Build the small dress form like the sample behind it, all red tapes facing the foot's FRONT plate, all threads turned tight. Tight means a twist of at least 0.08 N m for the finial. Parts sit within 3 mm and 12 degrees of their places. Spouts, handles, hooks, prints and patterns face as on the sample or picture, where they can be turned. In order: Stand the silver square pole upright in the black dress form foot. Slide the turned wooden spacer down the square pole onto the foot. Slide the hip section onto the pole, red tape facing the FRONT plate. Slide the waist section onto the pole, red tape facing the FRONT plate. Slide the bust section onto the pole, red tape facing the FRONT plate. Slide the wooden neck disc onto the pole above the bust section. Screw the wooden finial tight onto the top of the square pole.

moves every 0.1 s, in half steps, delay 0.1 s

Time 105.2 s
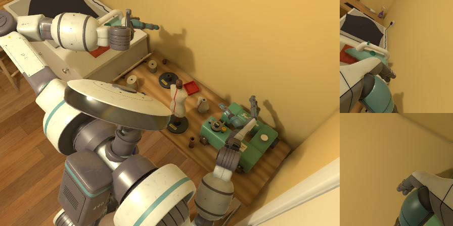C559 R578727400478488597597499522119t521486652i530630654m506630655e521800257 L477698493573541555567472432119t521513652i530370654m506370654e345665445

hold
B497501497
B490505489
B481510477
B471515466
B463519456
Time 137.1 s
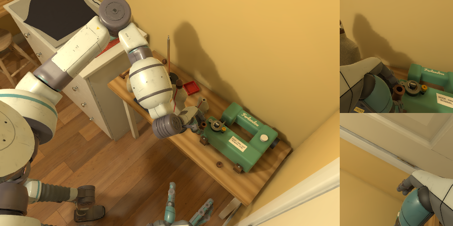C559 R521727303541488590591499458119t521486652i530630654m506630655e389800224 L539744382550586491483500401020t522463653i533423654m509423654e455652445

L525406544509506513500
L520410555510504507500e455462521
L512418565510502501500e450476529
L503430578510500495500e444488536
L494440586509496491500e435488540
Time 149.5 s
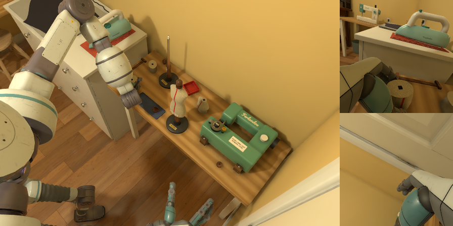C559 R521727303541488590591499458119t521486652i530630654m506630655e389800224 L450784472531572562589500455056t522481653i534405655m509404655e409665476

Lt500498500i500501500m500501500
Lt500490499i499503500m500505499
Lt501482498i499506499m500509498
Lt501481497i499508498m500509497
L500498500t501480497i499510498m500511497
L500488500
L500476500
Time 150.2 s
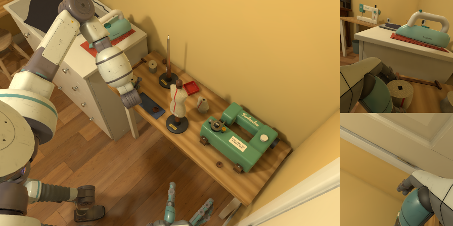C559 R521727303541488590591499458119t521486652i530630654m506630655e389800224 L450784472531572562589500455053t522479653i534407654m509406654e409665476

L500470500m499510498
L500472500
L500484500
hold
hold
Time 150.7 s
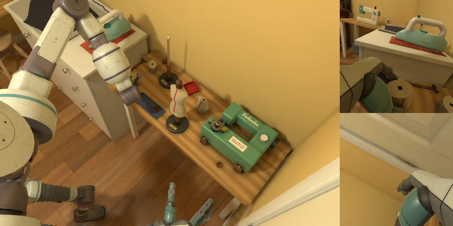C559 R521726303541488590591499458119t521486652i530630654m506630655e389800224 L450778472531572562589500455053t521479653i533407654m509406654e404662477

hold
L504490504500504500500
L511482509500510500500
L521466513500520500500e486456493
L529452520498526502500e483432487
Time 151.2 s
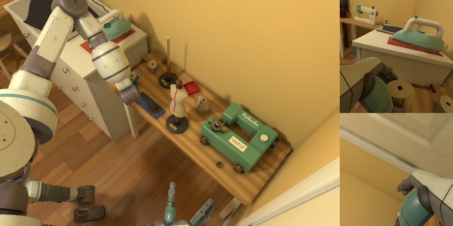C559 R521727303541488590591499458119t521486652i530630654m506630655e389800224 L452776473534572561588500452053t521479653i533407654m509406654e402661477

L533442522498530502500e469422486
L533438522498532502500e471418478
L533432524500532502500e470406472
L536422526500534502500e469392460
L535416524498536502500e459388451
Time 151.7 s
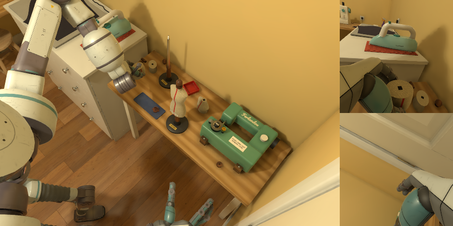C559 R521727303541488590591499458119t521486652i530630654m506630655e389800224 L461761478548573548571500429053t521479653i533407654m509406654e395639472

L535410522498536502500e449390445
L533406520498536500500e444398440
L531404520498536500500e438404438
L529402520498536500500e434414438
L529402518498536500500e434426438
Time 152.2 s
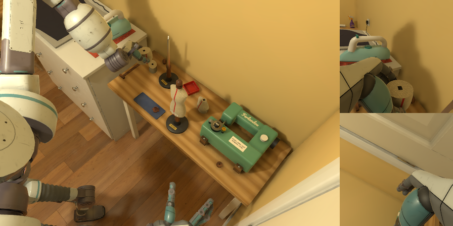C559 R521726303541488590591499458119t521486652i530630654m506630655e389800224 L471737483561575527543499410053t521479653i533407654m509406654e381611457

L529404516500536500500e415456456
L527406514500536500500e393492481
L525412512498536500500e392512495
L525418512498536498500e410516496
L527428510498536498500e436512494
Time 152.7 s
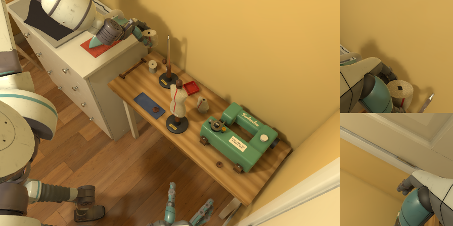C559 R521726303541488590591499459119t521486652i530630654m506630655e389800224 L479712486566575504510497400053t521479653i533407654m509406654e357601447

L530434506498536498500e469490482
L532442504500536498500e500470470
L532452502500536498500e524462465
L532464500498536496500e540464471
L532474502498536496500
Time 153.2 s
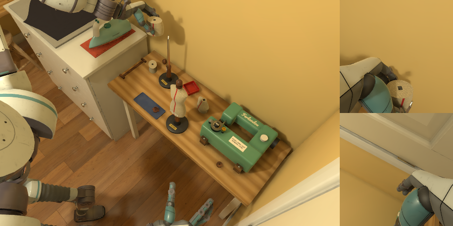C559 R521727303541488590591499458119t521486652i530630654m506630655e389800224 L487695487564574481475497403053t521479653i533407654m509406654e352597441

L534486502500536498500
L534496500500536498500
L536506500500536496500
L536514500500536496500
L534520500498534498500
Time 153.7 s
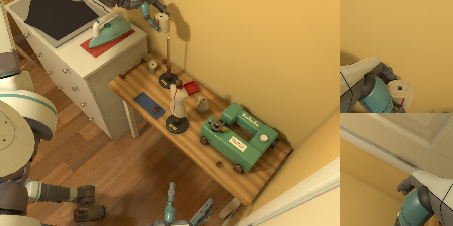C559 R521727303541488590591499458119t521486652i530630654m506630655e389800224 L496691486556572460444498417053t521479653i533407654m509406654e365593439

L532522500498532498500
L526518500500524498500
L516512499500514498500
L506506498500508498500
L500500500500502498500
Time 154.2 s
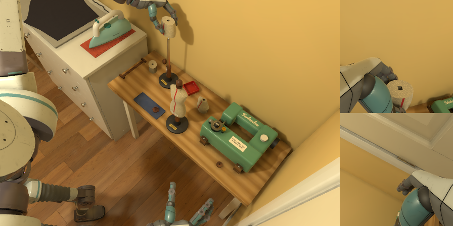C559 R521727303541488590591499458119t521486652i530630654m506630655e389800224 L503696485545572447425499434053t521479653i533407654m509406654e375599447

hold
hold
hold
hold
L502508500500502502500
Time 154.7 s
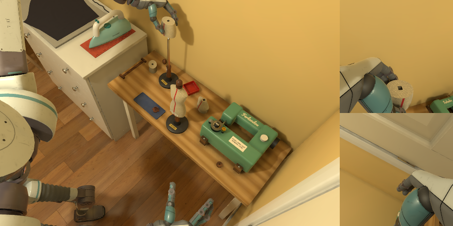C559 R521727303541488590591499458119t521486652i530630654m506630655e389800224 L503696485545571446424499435053t521479653i533407654m509406654e374600448

L502518500
L502530500498500502500
L500536500
L500536500
L500528500
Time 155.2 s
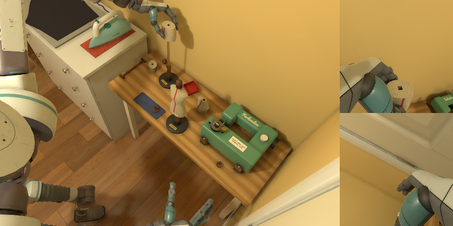C559 R521727303541488590591499458119t521486652i530630654m506630655e389800224 L503702485544571445424498435053t521479653i533407654m509406654e376603451

L500522500
L500516500
hold
hold
L498500500
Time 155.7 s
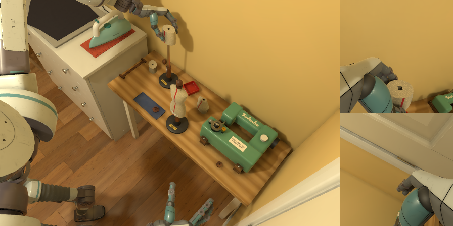C559 R521727303541488590591499458119t521486652i530630654m506630655e389800224 L503707485544571445424498435053t521479653i533407654m509406654e375607454

hold
hold
hold
L500512500
L500528500
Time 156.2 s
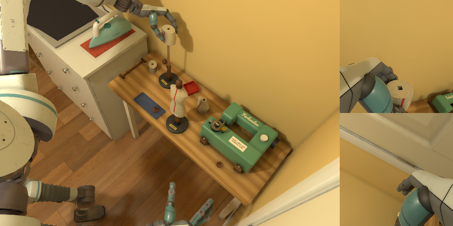C559 R521727303541488590591499458119t521486652i530630654m506630655e389800224 L503707485544571446424498435053t521479653i533407654m509406654e375607454

L500554502
L500574502
L500590502500502500500
L500594502
L498596502
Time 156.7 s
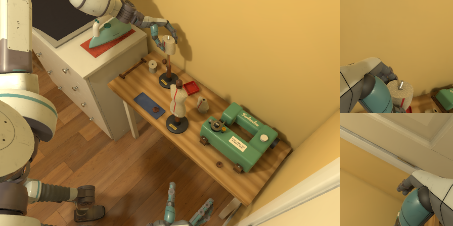C559 R521727303541488590591499458119t521486652i530630654m506630655e389800224 L503725485544571445423498436053t521479653i533407654m509406654e374619463

L498596500
L498590500502500500500
L498584500
L500562500
L500540500
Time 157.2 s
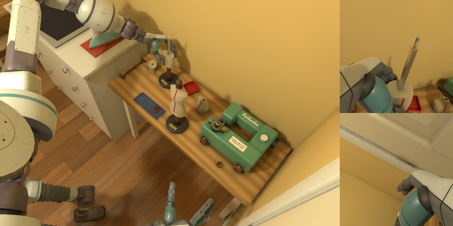C559 R521727303541488590591499458119t521486652i530630654m506630655e389800224 L502750485543572445423498437053t521479653i533407654m509406654e372640474

L500520500
L498512500t501485498i500507500m500507499
Lt500495500i500502500m500503500
Lt499500500i499500500m500499500
Lt500501500i499499500
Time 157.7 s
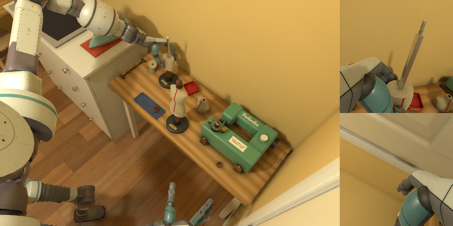C559 R521726303541488590591499458119t521486652i530630654m506630655e389800224 L502753485544572446423499436054t522480653i534406655m509405655e372646476

hold
Lt500501500i500499500m500499500
Lt499503500i500497500m500497500
Lt499505500i500494500m500494500
Lm500495500
Lt500502500
hold
